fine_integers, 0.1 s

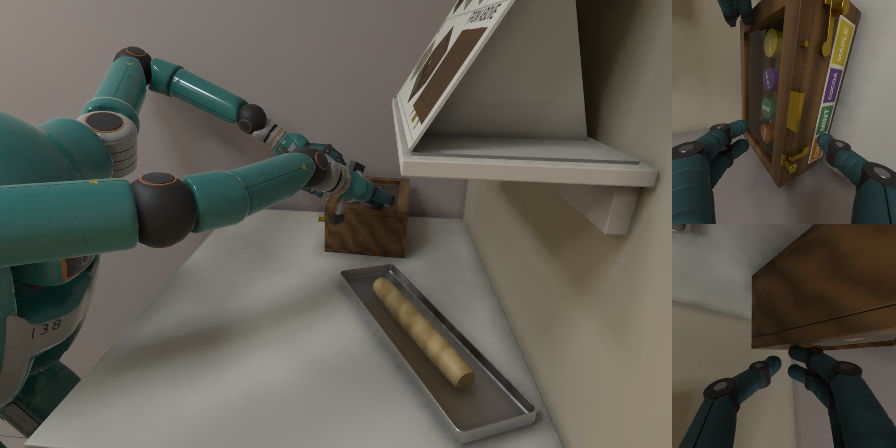R 601 400 953, 55 71 -45, -79 62 0, 7, tips 0 -12 145, 12 13 147, -12 11 147. L 453 551 947, 80 6 -59, -59 -5 -80, 75, tips 0 45 145, 12 -47 147, -12 -47 147. Base. Camera 649 -545 1269, -15 92 -37, 99 17 2
60130,39953,95286,-9113,18713,5651,667,0,-1158,14541,1151,1295,14732,-1152,1143,14678,45268,55140,94719,-17196,15810,-8065,7466,0,4513,14521,1151,-4665,14701,-1151,-4660,14694,0,0,0

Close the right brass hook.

60139,39919,93923,-9210,18913,5501,1117,0,-1182,14550,1152,2189,15053,-1152,1118,14608,45423,49845,93125,-16407,16992,-8690,7785,0,4768,14547,1151,-4642,14692,-1151,-4640,14683,-16,13,4
